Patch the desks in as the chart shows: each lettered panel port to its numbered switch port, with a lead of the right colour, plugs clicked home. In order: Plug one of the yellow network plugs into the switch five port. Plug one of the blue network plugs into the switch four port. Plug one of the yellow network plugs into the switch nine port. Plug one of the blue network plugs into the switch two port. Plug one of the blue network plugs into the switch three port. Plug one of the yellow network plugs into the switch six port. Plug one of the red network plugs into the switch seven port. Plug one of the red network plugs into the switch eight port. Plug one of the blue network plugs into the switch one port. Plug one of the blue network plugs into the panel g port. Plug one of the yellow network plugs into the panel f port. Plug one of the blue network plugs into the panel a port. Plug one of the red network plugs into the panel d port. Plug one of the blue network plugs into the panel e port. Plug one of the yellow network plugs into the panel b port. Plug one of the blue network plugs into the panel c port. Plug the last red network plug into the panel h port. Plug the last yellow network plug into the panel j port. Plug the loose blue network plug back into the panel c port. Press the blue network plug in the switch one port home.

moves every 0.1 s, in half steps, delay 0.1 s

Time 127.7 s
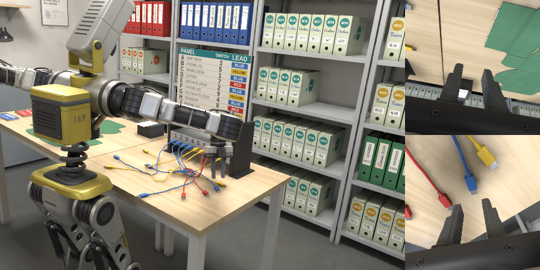C518 R521653576508596475595500531029e521582520 L360624673532587538424500564028e284565611

R494512517
hold
hold
R500500500500500500500
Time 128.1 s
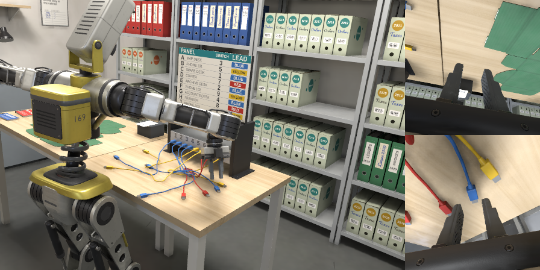C518 R520655580512593467594500534029e521585529 L360624673532587538424500564028e284565611

hold
R500502498
R501514494
R503528490
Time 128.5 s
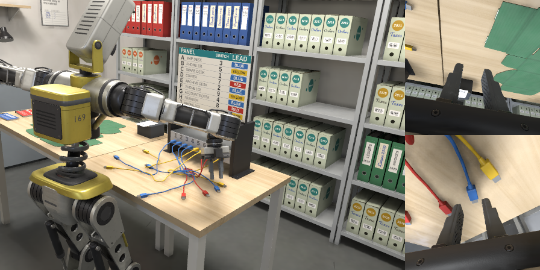C518 R520655580512593467594500534029e521585529 L360624673532587538424500565028e284565611

R505536489
R505536489
R503530492
R501524496
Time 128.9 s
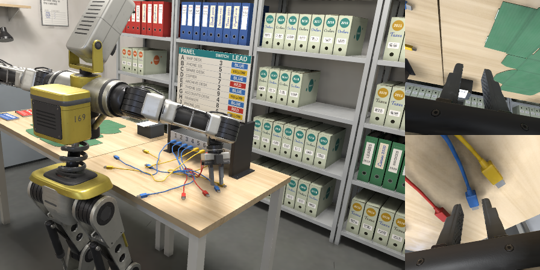C518 R521662578512593466594500534029e521587528 L360624673532587538424500565028e284565611

hold
R500504500500500500471
hold
hold
hold
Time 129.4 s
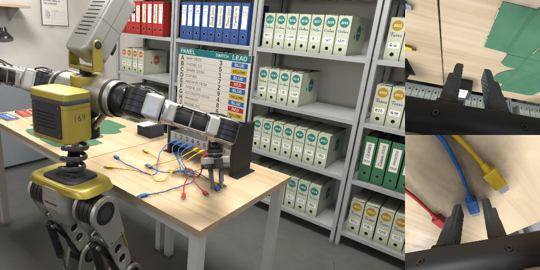C518 R522665577512593467594500534029e520588529 L360624673532587538424500565028e284565611

hold
hold
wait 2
R500498500
R502482500
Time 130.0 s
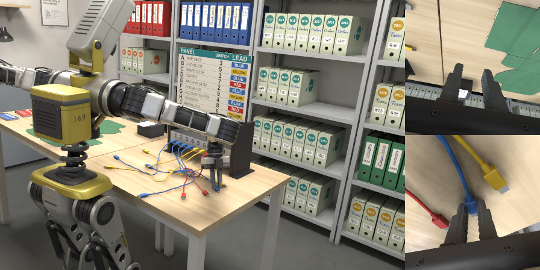C518 R521665577512593467594500534015e520588528 L360624673532587538424500565028e284565611

R505466495
R521462473
R538466451
R546466438
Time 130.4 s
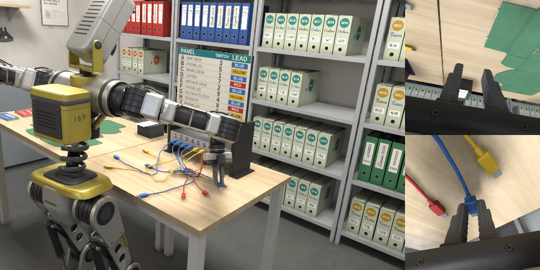C518 R524659574512594467594500534015e521585525 L360624673532587538424500565028e284565611

R545458440
R529440462500498500500
R513426490500492500500
R491430525498468498500
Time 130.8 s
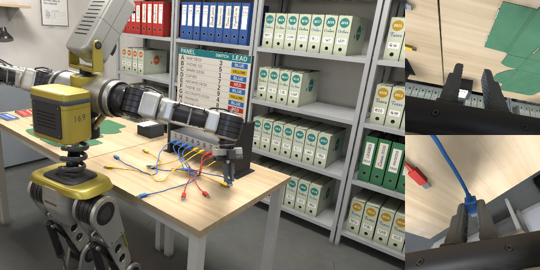C518 R532648564512594468594500535015e521579513 L360624673532587538424500565028e284565611

R474442552496442499500e506490531
R464454567496426499500e508490543
R461462574498420498500
R460466578498416496500
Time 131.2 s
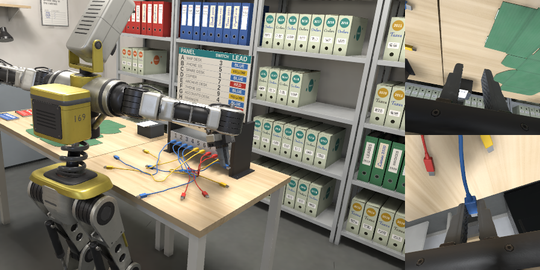C518 R527636575526593474570500572015e522576517 L360624673532587538424500564028e284565611

R458466578498414496500
R456466578499416496500
R456466580500416498500
R456466580500416498500e499488538
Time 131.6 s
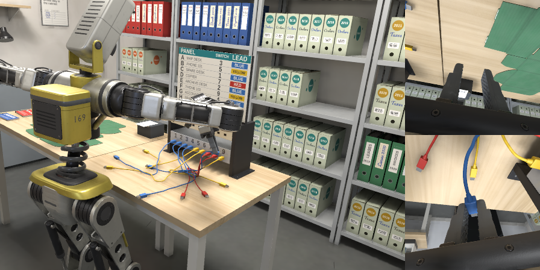C518 R517629591539592494515500599015e522576527 L360624673532587538424500564028e284565611

R454466581501416496500e498484534
R452464579503416496500e499484526
R454466579502416498500e497488527
R465474573502428498500e497488525
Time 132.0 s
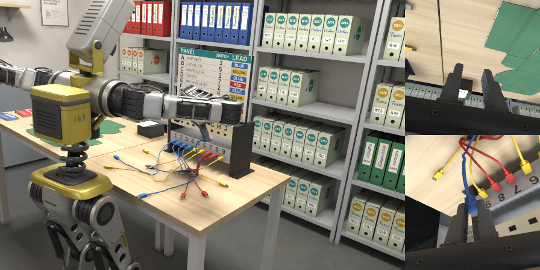C518 R507621608538591519454500589015e522573534 L360624673532587538424500564028e284565611

R481482569502444498500e499492520
R497492559502462500500
R512500549502478500500
R521508538
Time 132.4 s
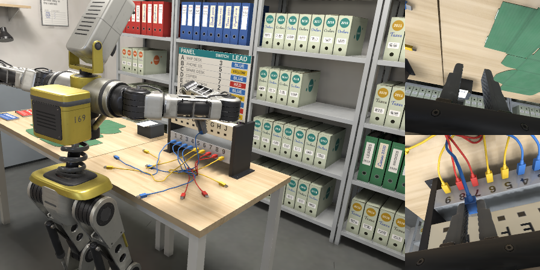C518 R504618622529590533425500566015e521572540 L360624673532587538424500565028e284566611

R522508529500498500500
R514506516
hold
R500500500
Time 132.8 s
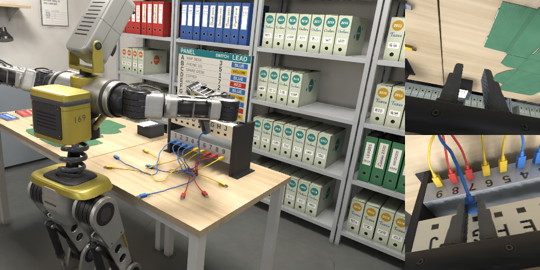C518 R508620627528590533423500564015e521573543 L360624673532587538424500564028e284566611

hold
hold
hold
hold
R507500507502500498500
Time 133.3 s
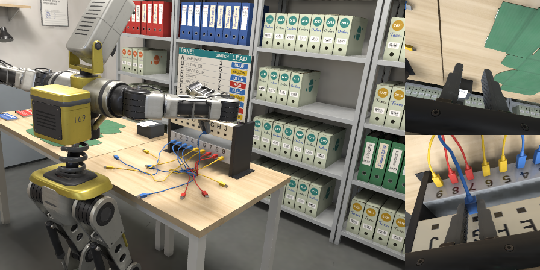C518 R508620627528590533424500565015e521573543 L360624673532587538424500564028e284566611

R512500513504500498500
R514500516
R512500515
R512500515
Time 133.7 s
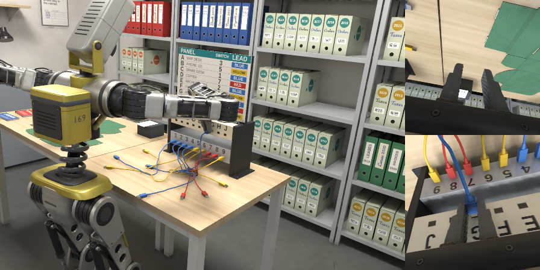C518 R510620630529589535424500565015e520573543 L360624673532587538424500565028e284566611

R514500516
R517500520
R517500520502500498500
R517500520
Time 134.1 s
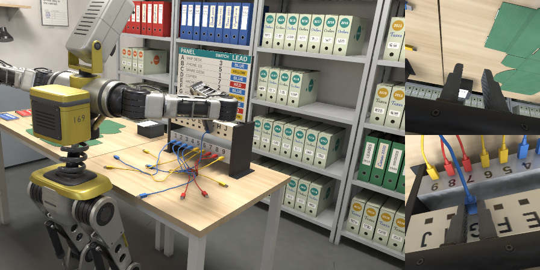C518 R512620632528590534424500564015e520573545 L360624672532587538424500565028e284566611

R512500513
R505500505
R500500500
R500500498
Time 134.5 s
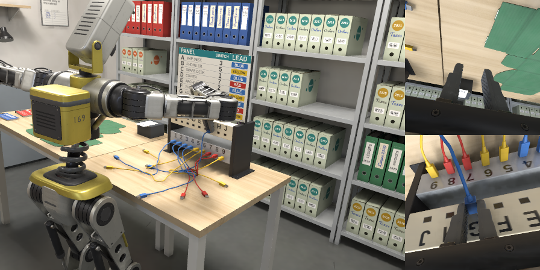C518 R512620632529590534423501564015e520573546 L360624673532587538424500565028e284566611

hold
hold
R500500500500500500511
hold
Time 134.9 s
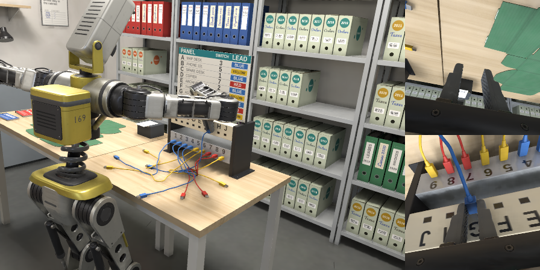C518 R512620632529589535423500564015e520573545 L360624673532587538424500564028e284566611

hold
hold
R496492497
R493476491
R492462483500506500503
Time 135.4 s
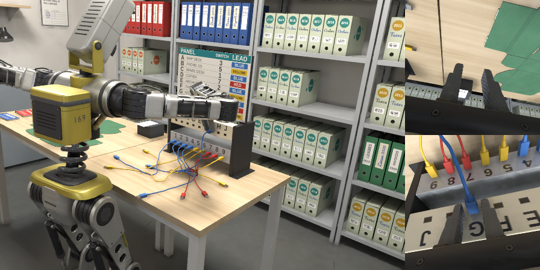C518 R512619632529589535423500564026e520573545 L360624673532587538424500565028e284566611

R492458471500518500500
R501476460500540500500e501482496
R514506450500562502500e500490500
R521528443498576502500
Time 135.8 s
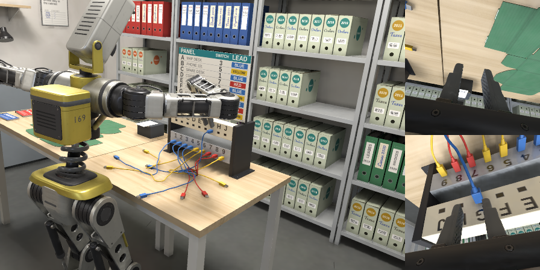C518 R511612626534589530434500575029e521570543 L360624673532587538424500565028e284566611

R524534438498582500500
R522534437498584500500
R520534437500586502500
R518536437500586502500e500512498
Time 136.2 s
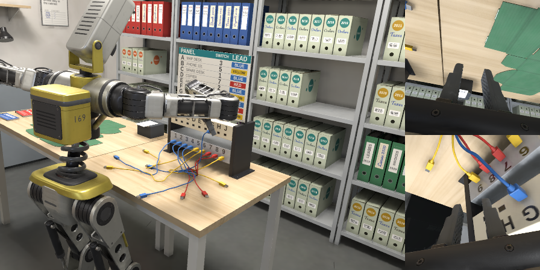C518 R516618613545589506486500599029e520572544 L360624673532587538424500565028e284566611

R516536435500584500500e501502494
R516540439500578500500e501504494
R515548448500568502500e502516486
R513556460500550502500e500522488
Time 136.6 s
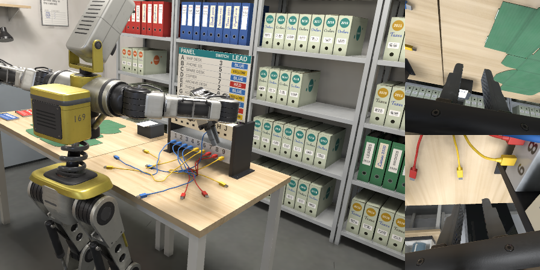C518 R519626600540590480545500589029e521574543 L360624673532587538424500564028e284565611

R511558472500530500500
R508560483500516500500
R507560489
R507560493500502500500
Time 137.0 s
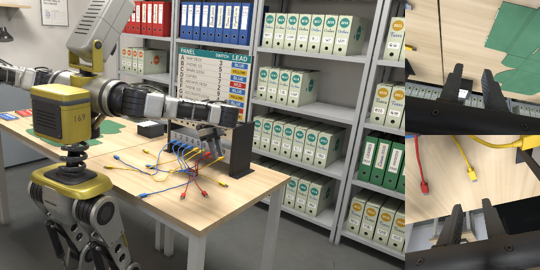C518 R522639593532590470567500574029e521579540 L360624673532587538424500564028e284565611

R509560493
R507558493
R505550495
R504534498
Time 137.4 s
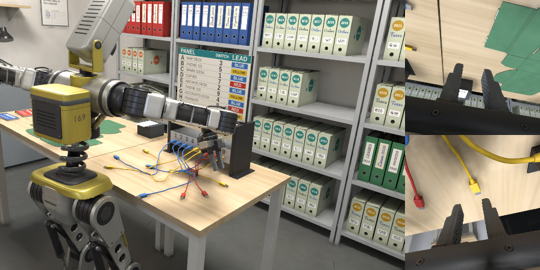C518 R523651592532590470568501573029e520584540 L360624673532587538424500565028e284565611

hold
R500504500
hold
hold
R509512495498492498500
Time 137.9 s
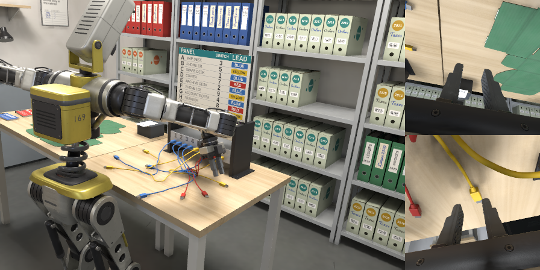C518 R524656592532590470568500574029e519586540 L360624673532587538424500565028e284565611

R517524490495486495500
R521532487495484493500
R521534491495484495500e500504498
R515530494498490496500e500502500
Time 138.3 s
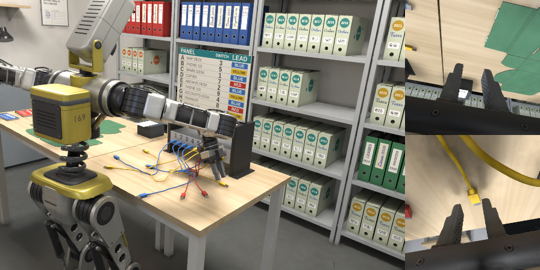C518 R527660590537588471562500579029e519587539 L360624673532587538424500565028e284565611

R508522497
R502512498500498500500
R500504498500498500471
R500500500500500500500
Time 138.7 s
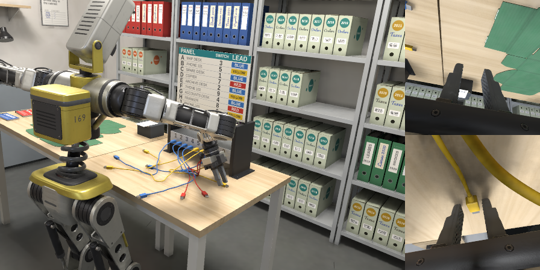C518 R529665589540587472558500582029e519588540 L360624673532587538424500565028e284565611

hold
hold
hold
hold
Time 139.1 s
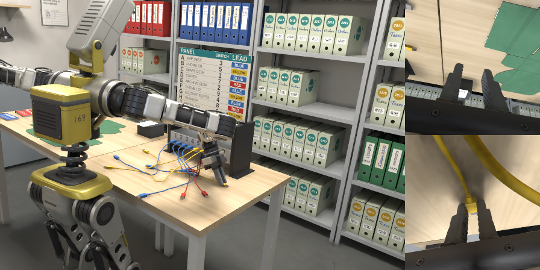C518 R529665589540587472557500582015e519588539 L360624673532587538424500565028e284565611

R500498500
R498482498
R501466492
R516460470
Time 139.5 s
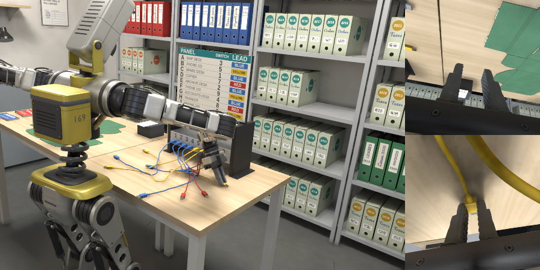C518 R529664589540587472557500582015e519588539 L360624673532587538424500564028e284565611

R535460445
R539450439
R530436450
R511422476
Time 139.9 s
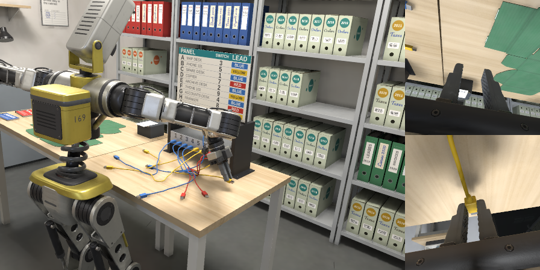C518 R534654580540587472557500582015e522582528 L360624673532587538424500565028e284565611

R498414496
R487410510498498500500e504468498
R482412516498492498500
R464420537500472498500
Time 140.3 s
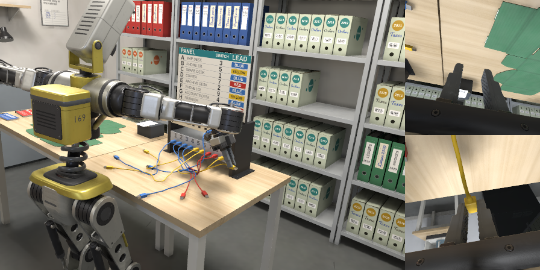C518 R534637577540587472557500582015e522576522 L360624673532587538424500564028e284565611

R447432557498448496500
R433442575497430494500
R425454588499418494500e498482551
R419464595499412496500e496484551
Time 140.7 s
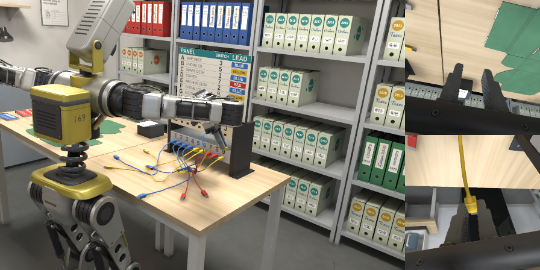C518 R524621588550586487526500597015e523572528 L360624673532587538424500564028e284565611

R418474597501412496500e494486551
R418486599501412496500e492492549
R422496601503414496500e492496545
R438506595503426496500
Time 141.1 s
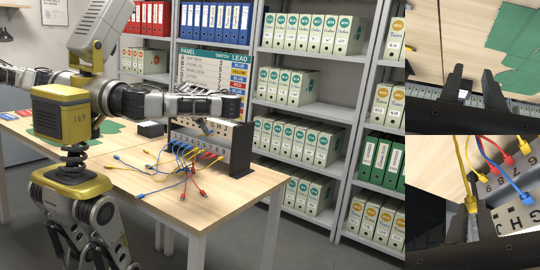C518 R507616609551584520462500593015e521569539 L360624673532587538424500564028e284565611

R458510584504442498500
R484514567502462500500
R505514554502478500500
R519512542502490500500
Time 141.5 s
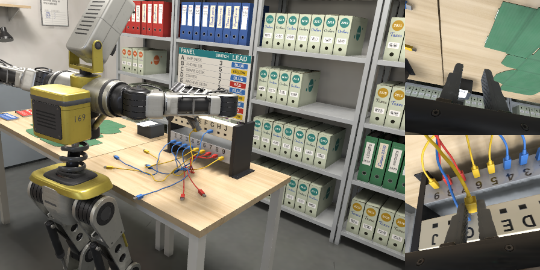C518 R497617627539582541426501568015e520570547 L360624673532587538424500564028e284565611

R522510531
R514506518
hold
hold
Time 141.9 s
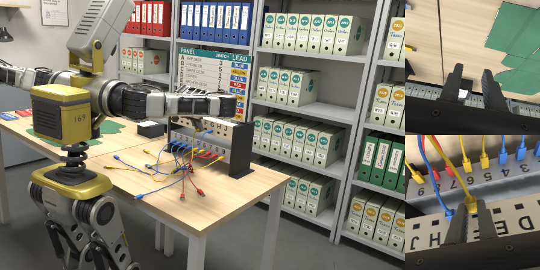C518 R501619634537582544423500564015e519571549 L360624673532587538424500565028e284565611

hold
hold
hold
hold
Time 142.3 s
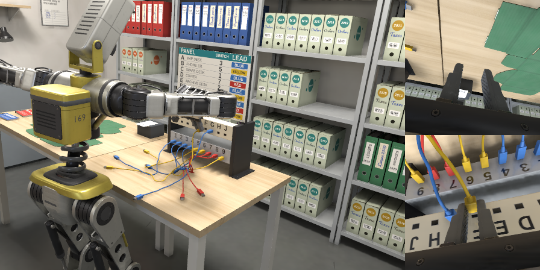C518 R501619634537582544423500564015e519571549 L360624673532587538424500565028e284565611

R507500505497500504500
R511500511493500507500
R514500514
R512500515
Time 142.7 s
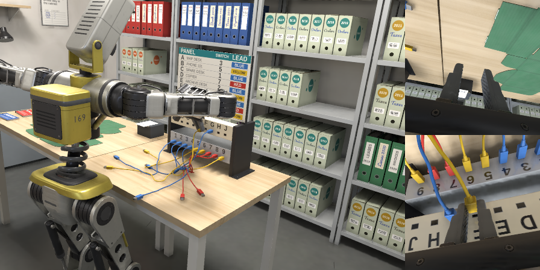C518 R502619635535584542424500565015e519571549 L360624673532587538424500564028e284565611

R512500515
R514498516
R517500520e499492506
R517500520
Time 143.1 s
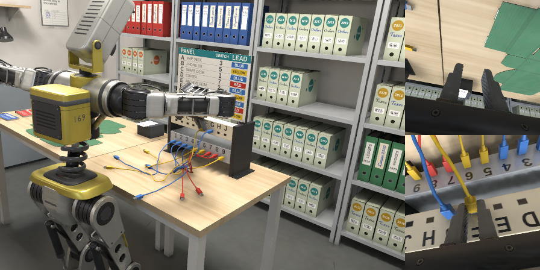C518 R504619637534585541423500564015e518571551 L360624672532587538424500565028e284565611

R516500518
R512500513
R505500505
R500500498
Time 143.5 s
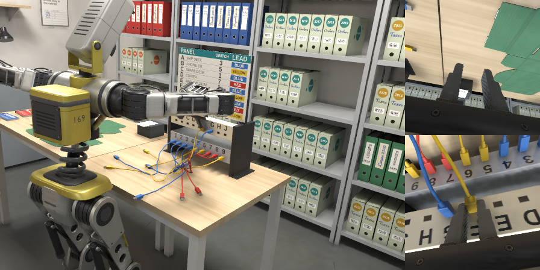C518 R505619638534585540423500564015e518570552 L360624672532587538424500565028e284566611

hold
R498500498
hold
hold
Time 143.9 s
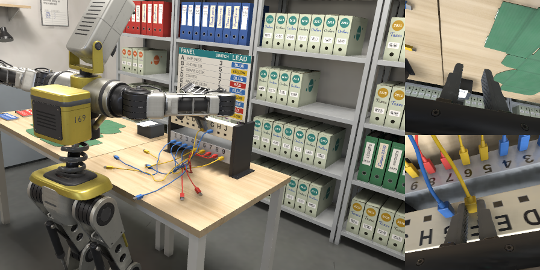C518 R505619638535584541423500564015e518570551 L360624673532587538424500564028e284566611

R500500498500500500511
hold
hold
hold
